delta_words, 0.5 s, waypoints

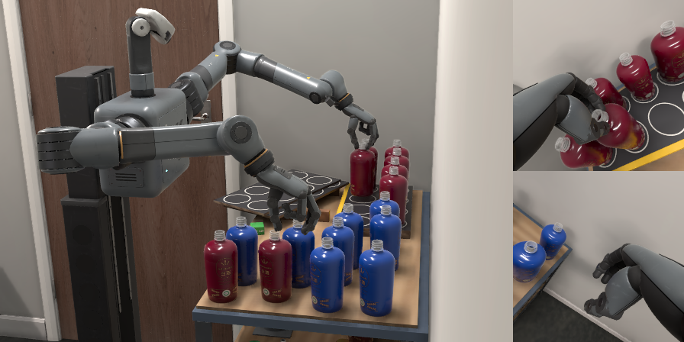R 57 527 1338, 0 100 0, 98 0 -21, 40, tips 17 18 124, 26 75 125, 6 75 124, -13 40 67. L 323 582 2161, 0 100 -1, -98 0 18, 16, tips 17 -30 123, 25 -64 124, 6 -62 124, -14 -43 57. Base. Camera 803, -1 29 96, 100 3 0

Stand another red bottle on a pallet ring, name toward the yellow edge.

R near 1t500500500i500500500m500500500r500500501 L right 4 down 19 away 2 ccw 2 close 14t503476492i499511496m500514494r500500500 B500500500
